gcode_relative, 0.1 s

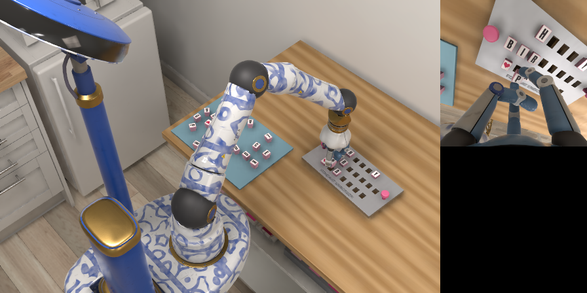R 565 -26 65, 0 5 -100, -7 -100 -5, 30, tips 0 29 102, 17 10 152, -17 11 151. Base. Camera -415 -717 1513, 40 50 -76, 75 -66 -5

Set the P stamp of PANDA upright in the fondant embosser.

G91 G1 X0.1 Y-0.2 Z-0.6 A-0.2 B-0.2 C-0.6 S14.7
